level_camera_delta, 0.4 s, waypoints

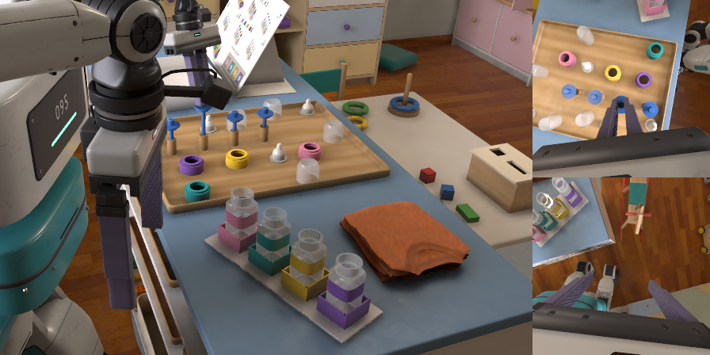R -119 437 546, 0 100 0, -6 0 -100, 128. L -117 619 1365, 20 96 -21, -74 1 -67, 14. Base. Camera 760, 3 52 85, 100 -5 0

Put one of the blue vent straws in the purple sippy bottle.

R500500500 L516414470499500501486 B500500500
